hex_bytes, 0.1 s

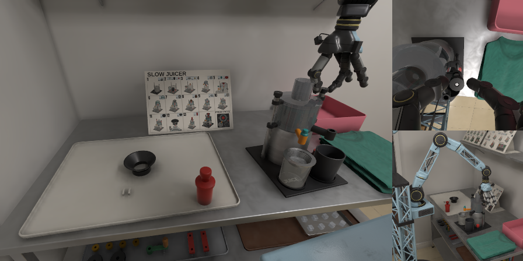R 451 208 664, 0 100 0, 98 0 21, 32, tips 0 -28 176, 30 124 157, 0 27 178, -30 124 157. Camera 500, 1 51 86, 100 -1 0

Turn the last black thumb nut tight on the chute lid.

8007FF8008047FF5E0C8080080080080080D802800800800800800800
